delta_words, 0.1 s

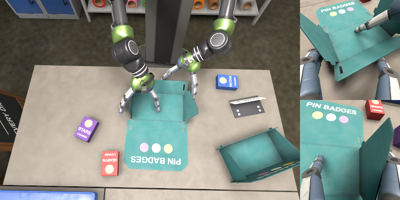R -34 765 273, -11 74 -66, -98 -20 -7, 126, tips 0 -75 145, 12 74 146, -12 74 147. L 117 759 359, -36 67 -65, -84 7 54, 126, tips 0 75 146, 12 -74 146, -12 -74 147. Base. Camera 1596, 1 93 38, 100 -1 0

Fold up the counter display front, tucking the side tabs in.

R left 2 down 10 away 3 tipaway 1 tipleft 2t500503500i500501500m500500500 L left 18 up 9 near 10 tipaway 0t500500500i500500500 B500500500
